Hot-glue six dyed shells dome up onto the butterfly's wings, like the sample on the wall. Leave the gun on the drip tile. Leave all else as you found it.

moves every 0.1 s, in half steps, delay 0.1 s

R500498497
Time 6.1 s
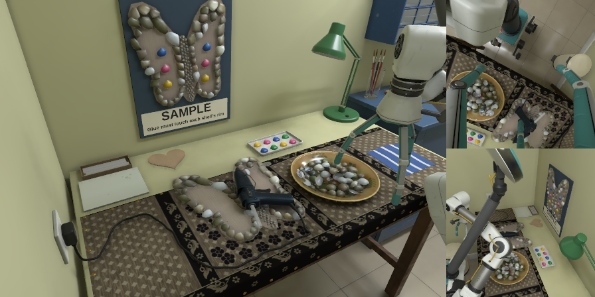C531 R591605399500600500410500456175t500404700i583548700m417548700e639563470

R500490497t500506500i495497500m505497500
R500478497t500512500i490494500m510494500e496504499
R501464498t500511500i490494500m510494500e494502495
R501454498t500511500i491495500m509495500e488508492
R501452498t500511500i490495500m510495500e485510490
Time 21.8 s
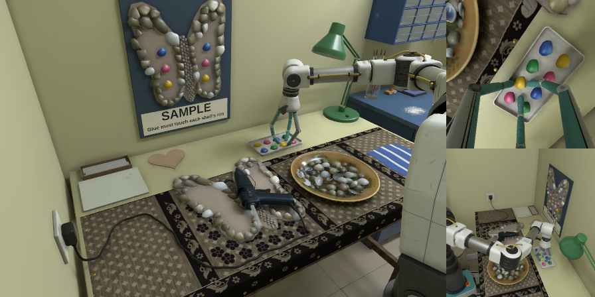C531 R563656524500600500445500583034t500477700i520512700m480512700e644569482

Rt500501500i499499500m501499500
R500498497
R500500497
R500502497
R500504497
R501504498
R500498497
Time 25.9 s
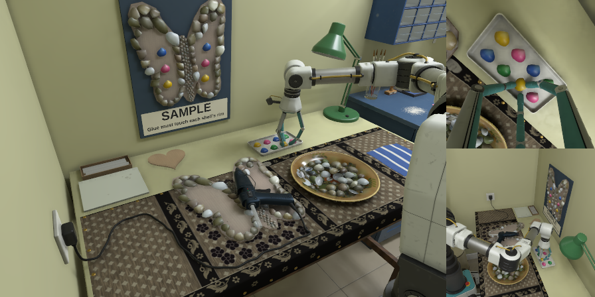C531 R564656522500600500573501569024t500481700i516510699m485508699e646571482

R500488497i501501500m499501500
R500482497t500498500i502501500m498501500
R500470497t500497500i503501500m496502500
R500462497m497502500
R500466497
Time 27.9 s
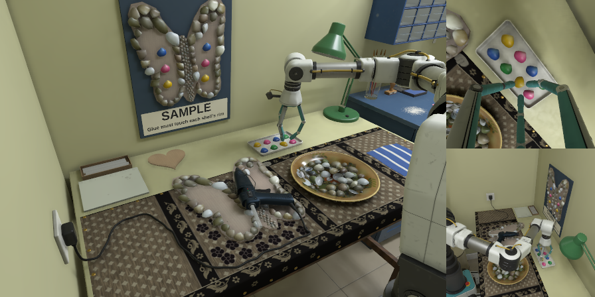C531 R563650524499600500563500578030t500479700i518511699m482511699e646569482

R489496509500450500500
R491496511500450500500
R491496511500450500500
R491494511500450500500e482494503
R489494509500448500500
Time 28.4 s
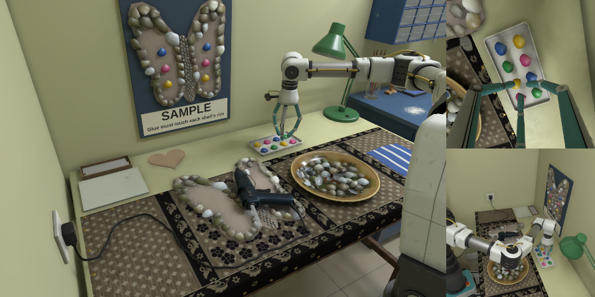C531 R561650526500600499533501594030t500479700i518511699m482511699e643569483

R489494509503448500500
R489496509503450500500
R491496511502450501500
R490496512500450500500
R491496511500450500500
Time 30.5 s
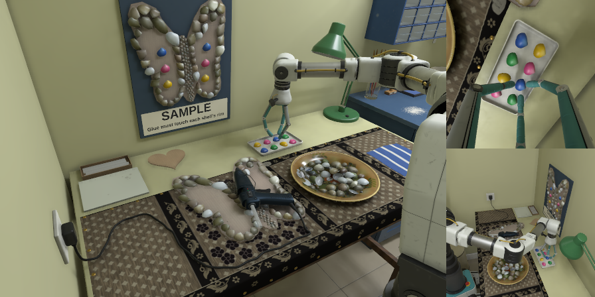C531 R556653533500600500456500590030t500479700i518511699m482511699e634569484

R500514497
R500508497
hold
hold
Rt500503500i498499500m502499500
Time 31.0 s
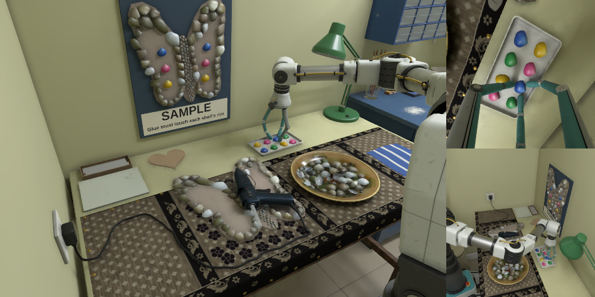C531 R556656533500600500456500590030t500479700i518511699m482511699e634571483

R500498497t500502500m501499500
Rt500502500m501499500
Rt500502500i499499500m501499500
Rt500501500
hold
R500496497501502498500
R501496498501512498500
R503496497500524500500
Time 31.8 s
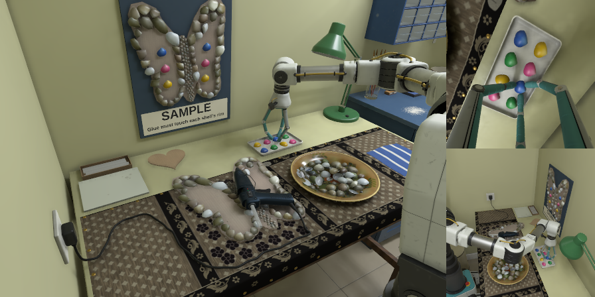C531 R556656533500600500456500590024t500482700i516509699m484509699e634571483

R503498497500534500500
R505498497500542500500
R504496495500546500500
R505496497500548500500e500498500
R504496498500548500500
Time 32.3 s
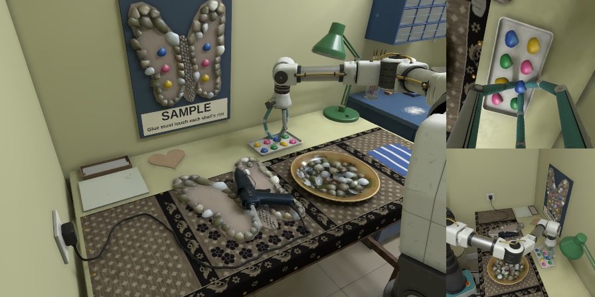C531 R556656533500600500477500597024t500482700i516509699m484509699e634572483

R504496498500548500500
R504496498500548500500
R505498497500548500500
R505498497500548500500
R504498495500548500500
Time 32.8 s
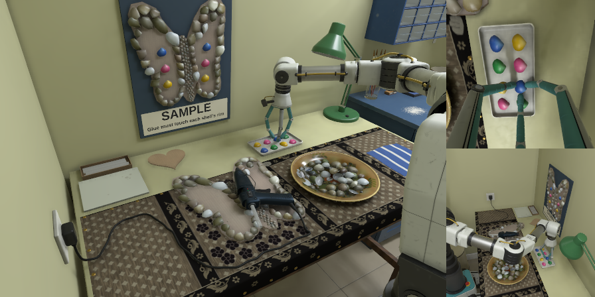C531 R557656533500600500514500599024t500482700i516509699m484509699e635571483

R504496498500548500500
R504496498501548498500
R505498497501548498500
R505498497500548500500e502498501
R505498497500548500500
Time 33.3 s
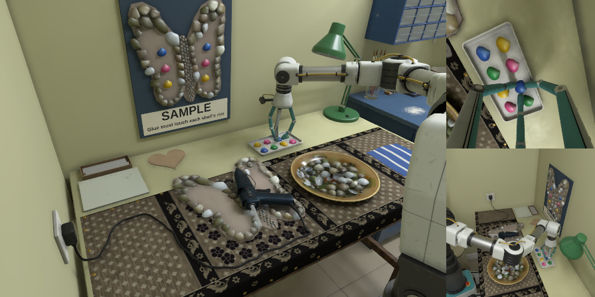C531 R558656533500600500546500589024t500482700i516509699m484509699e636572483

R504496498500548500500
R503496497500548500500
R503496497500546500500
R503496497500532500500
R502498494
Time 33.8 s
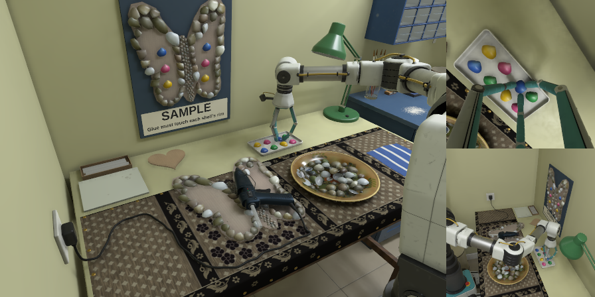C531 R559656533500600500570500571024t500482700i516509699m484509699e636572483

R509498484500492500500
R515498471502474501500t500497500i502502500m498501500
R516496466502470501500t500496500i503502500m497502500
R513496469500478500500t500498500i502501500m498501500
R509496474498486499500t500496500i504502500m496502500
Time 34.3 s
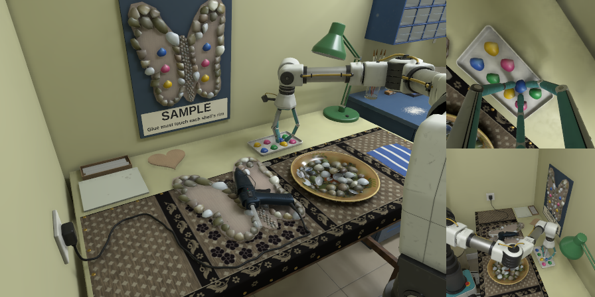C531 R561656530500600500568500573028t500479700i518510699m482510699e640572483

R508496478497492497500t500497500i502501500m498501500
R508494481494492495500t500495500i504503500m496503500
R507494482491490495500i503502500m497502500
R506492484485488493500
R506492487481488492500
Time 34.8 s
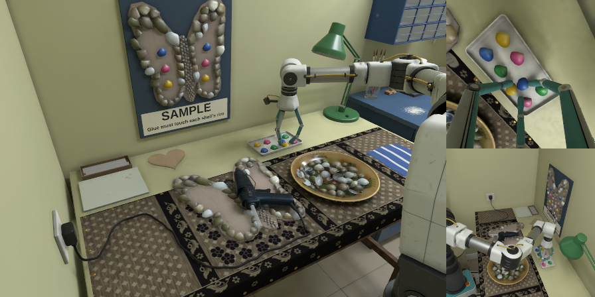C531 R562656525502600497562501578040t500473700i523513699m477513699e642572483

R505492488479490490500
R503492490479492490500
R503494490479494490500
R503492490482494490500
R505494491487494494500e467496501
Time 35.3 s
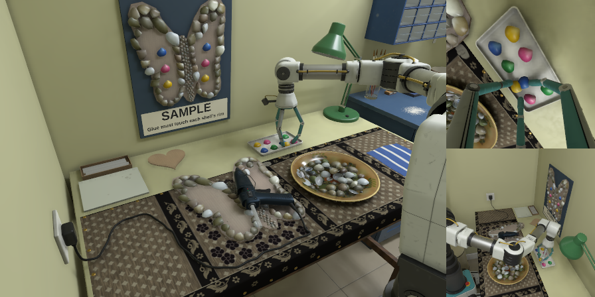C531 R564655523508598484557508582042t500473700i524514700m476514699e635572483

R504494493494494498500
hold
hold
R501498496500498500500
hold
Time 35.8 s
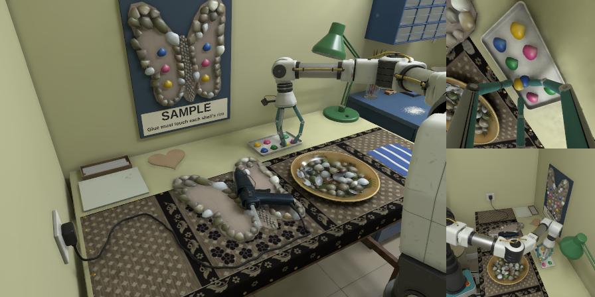C531 R565654521511597479555512583042t500473700i524514699m476514699e632571484

hold
hold
hold
R495496496512500505500t500501500i499499500m501499500
R492496493522498508500
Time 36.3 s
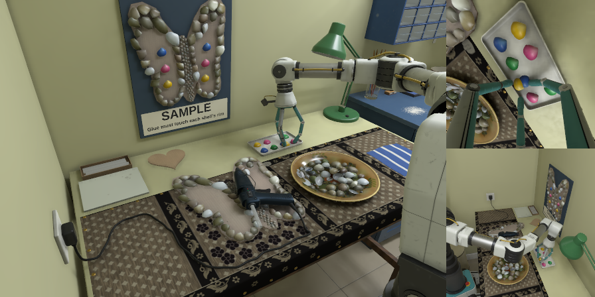C531 R565654521512597479554512583042t500473700i524514699m476514699e632571484

R491496492532496512500
R489496491535494514500
R489498491537494516500
R492498491537496516500
R496500489537496516500
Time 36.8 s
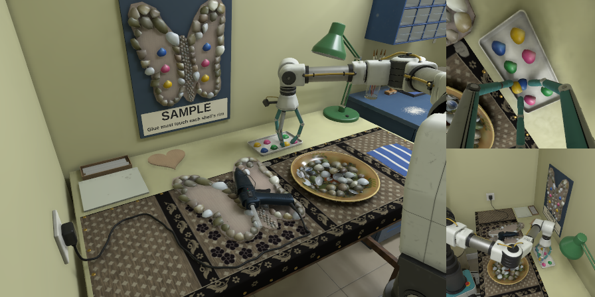C531 R562655522504600501551497586039t500474700i523513699m477513699e644571482

R500502487535496514500
R499500489525496511500
hold
hold
hold
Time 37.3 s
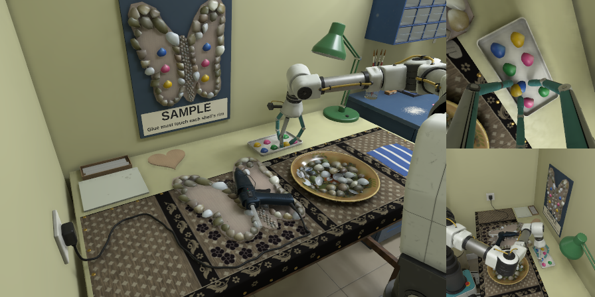C531 R562655522496598519550486585039t500474700i523513699m477513699e652572480

hold
hold
Rt500506500i496498500m504498500
hold
Rt500505500i496498500m504498500
Rt500502499i499499499m501498499
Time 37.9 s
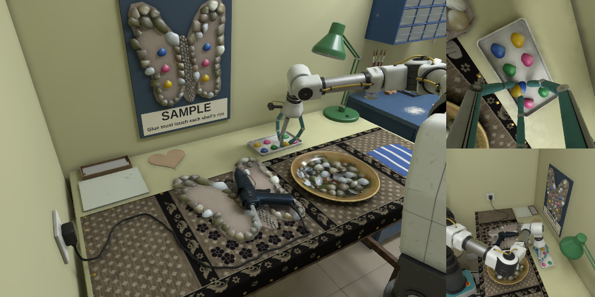C531 R562655522496598519550485585032t500478700i519511699m480512700e652572480

Rt500501499
hold
hold
Rm501499500
hold
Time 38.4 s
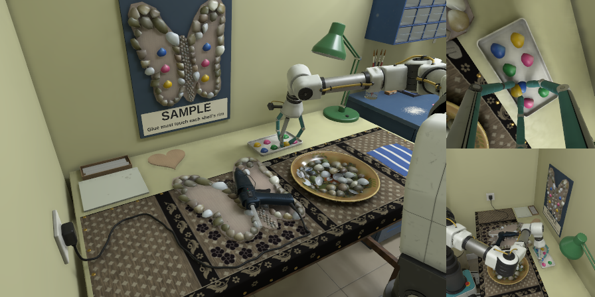C531 R562655522496598519550486585032t500478699i519510698m479512699e652572480

Rm502499500
hold
hold
R500496497
R500494497
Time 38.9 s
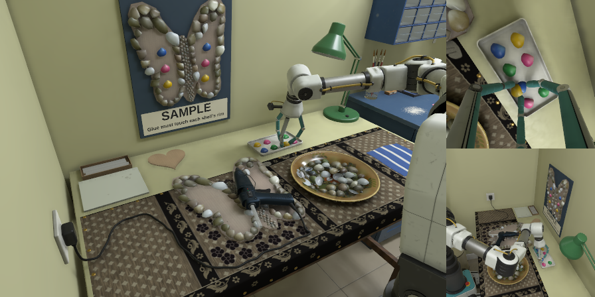C531 R562655522496598519550486585031t500478699i519510698m480513699e652572480

R501490498
R500486500
R499480502
R497476500
R497470500
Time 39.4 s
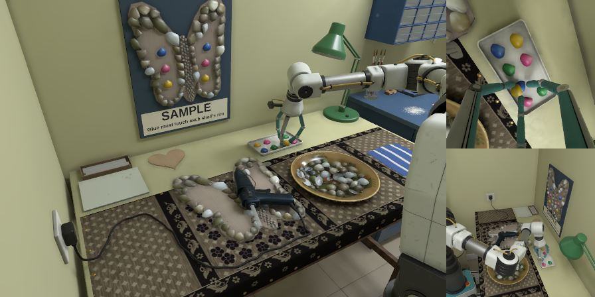C531 R562653522495598519550485585031t500478699i519510698m480512699e652571480

R500468497m501498500
R500474497
Rm501498499
hold
hold
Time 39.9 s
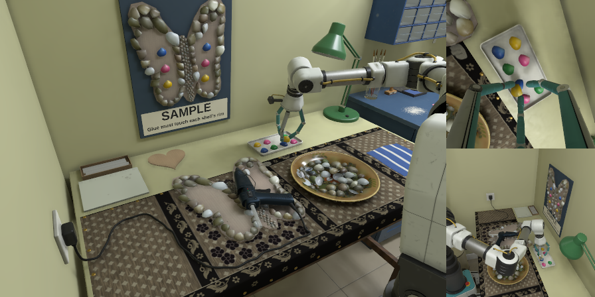C531 R561649522495598519550486585031t500478699i519510698m480512699e652570481

hold
R500480494500496500500e502488501
R496462489500492500500
R493454484500490500500t500501500i498499501m503499501
R495466485i500500501m500500501
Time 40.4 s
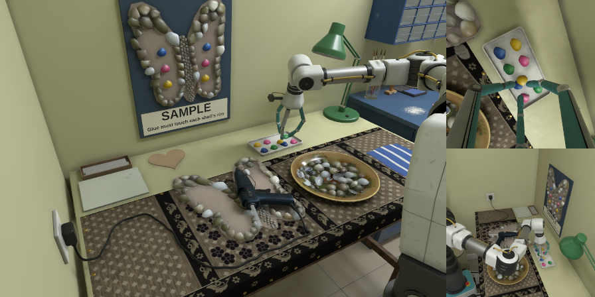C531 R561646522495598519548486587030t500479699i518510699m481511699e652569481

Rt500499501i501501501
Rt500501500i498499500m502499500
Rt500501500
Ri499499500m501500500
R500498497500502500500t500497500i503502500m497502500
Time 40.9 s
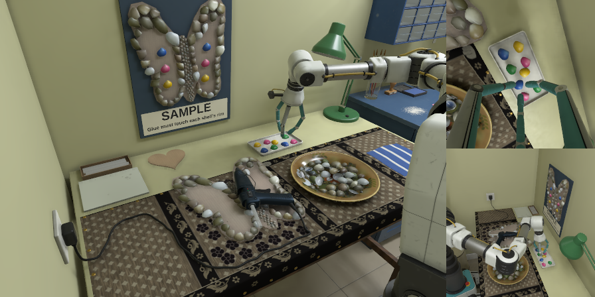C531 R560643520495598519546486588025t500481699i516509699m484509699e653567481

R498500499499508502500
R496502502497516500500
R493504505494528500500
R490506505492536501500
R489506506490542502500
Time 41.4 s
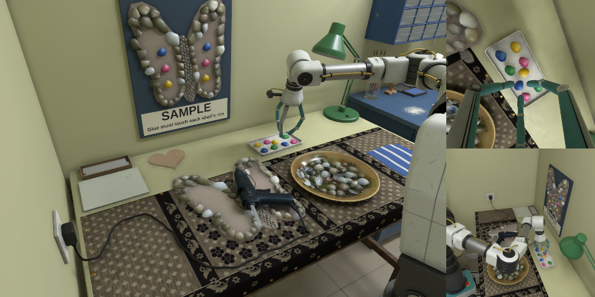C531 R560644521496598517554488583032t500477699i520511699m480511699e651568481

R488508508490546502500
R488508508490548502500
R486508507489550501500
R488508508489550501500
R488508508489550501500e468504504
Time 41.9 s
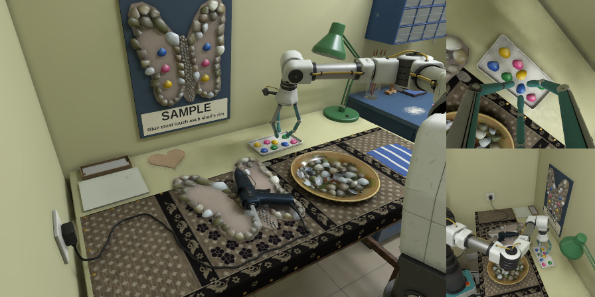C531 R557646523500600509580495559032t500477699i520511699m480511699e644570482

R489508509490550502500e469500505
R488508508490548502500e473502503
R491506508490544502500
R492506506492540501500
R493504505494532500500
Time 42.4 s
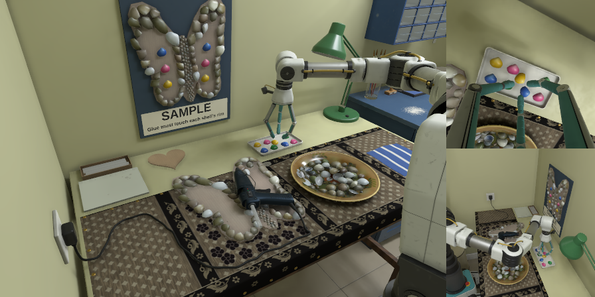C531 R555648524500600503594499533032t500477699i520511699m480511699e639570483

R494502500496522502500
hold
R498498499
R500498497500502500500
hold
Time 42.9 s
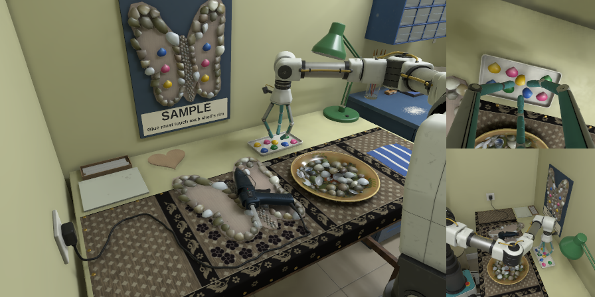C531 R555649525500600500598500521032t500477699i520511699m480511699e637571483

R500496497
Rt500499500i501500500m499500500
R498506499500494500500
R497520497500488500500
R497530497501488498500
R498530496
R498524496
